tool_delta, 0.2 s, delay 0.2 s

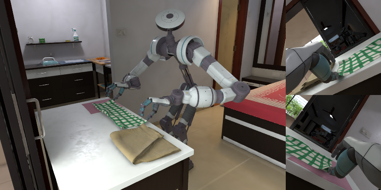R -266 483 1506, -59 71 -39, -60 -70 -39, 39, tips 21 29 153, 30 88 154, 6 88 154. L -5 486 1119, -60 71 -38, 58 71 39, 39, tips 21 -28 153, 29 -88 154, 6 -88 154. Base. Camera 1394, -1 30 95, 100 3 0

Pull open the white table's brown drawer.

R498473473500500500501t500500500i500500500m500500500 L498527473500500500501t500500500i500500500m500500500 B500500500
